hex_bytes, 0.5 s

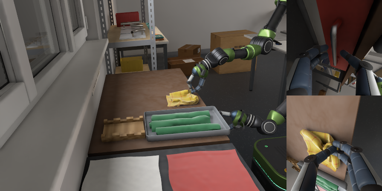R 236 539 1294, -39 91 -13, 91 41 13, 0, tips 0 -2 141, 12 5 147, -12 -3 144. L 314 648 1105, -90 33 30, -31 -94 11, 29, tips 0 23 145, 12 -23 146, -12 -22 146. Base. Camera 1370, -3 39 92, 100 7 0

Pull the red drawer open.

800800800800800800FF58008008008008008008008008007FD7FF82D7FA7FF7F9C688007E5800800812800800818800800800800
